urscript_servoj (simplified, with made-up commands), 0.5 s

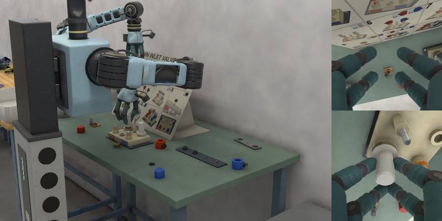R joints 82 3 -93 108 -95 77 74, 266 122 845, -12 19 -97, -86 -50 1, 15, tips 19 -18 131, 19 14 131, -19 7 130, -19 -4 130. L joints 114 69 -90 114 -73 106 -52, 402 284 1033, 0 0 -100, -17 -99 0, 24, tips 19 20 131, 19 -20 131, -19 -19 131, -19 19 131. Torso joints 623. Base. Camera -462 -1439 1354, 49 83 -27, 86 -51 -1
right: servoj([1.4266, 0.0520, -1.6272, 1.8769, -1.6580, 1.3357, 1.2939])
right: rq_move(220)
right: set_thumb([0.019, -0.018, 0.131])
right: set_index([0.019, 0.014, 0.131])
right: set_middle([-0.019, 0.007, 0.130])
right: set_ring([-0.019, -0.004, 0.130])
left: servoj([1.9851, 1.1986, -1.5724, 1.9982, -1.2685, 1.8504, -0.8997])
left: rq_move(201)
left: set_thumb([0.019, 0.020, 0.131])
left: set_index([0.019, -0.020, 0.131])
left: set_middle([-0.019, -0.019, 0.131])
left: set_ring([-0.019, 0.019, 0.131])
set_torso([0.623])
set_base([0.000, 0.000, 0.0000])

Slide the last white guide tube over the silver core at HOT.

right: servoj([1.4166, 0.0518, -1.6404, 1.8701, -1.6702, 1.3251, 1.2888])
right: rq_move(254)
right: set_thumb([0.019, -0.010, 0.128])
right: set_index([0.019, 0.000, 0.126])
right: set_middle([-0.019, -0.004, 0.125])
right: set_ring([-0.019, 0.008, 0.124])
left: rq_move(200)
left: set_thumb([0.019, 0.020, 0.132])
